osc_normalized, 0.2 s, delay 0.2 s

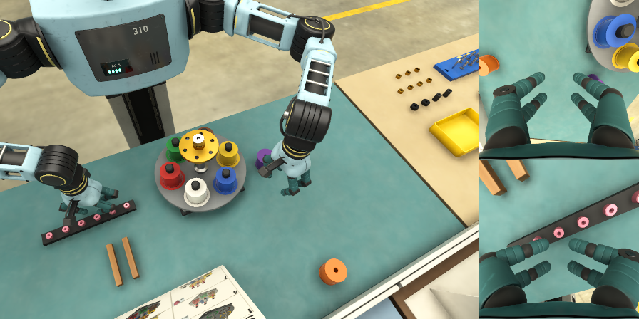R 334 -221 37, 0 0 -100, -42 -91 0, 23, tips 19 -20 109, 19 20 109, -19 19 109, -19 -20 109. L 521 227 179, -1 0 -100, -99 -17 1, 40, tips 19 28 131, 19 -29 131, -19 -28 131, -19 28 131. Base. Camera 751 -51 783, -45 29 -84, 44 89 7

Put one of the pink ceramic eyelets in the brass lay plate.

[0.002, 0.000, -0.071, -0.007, 0.001, 0.000, 0.59, 0.000, 0.000, 0.000, 0.000, 0.000, 0.000, 0.000, 0.000, 0.000, 0.000, 0.000, 0.000, 0.000, 0.000, 0.000, 0.000, 0.000, 0.000, 0.28, 0.000, 0.000, 0.000, 0.000, 0.000, 0.000, 0.000, 0.000, 0.000, 0.000, 0.000, 0.000, 0.000, 0.000, 0.000]
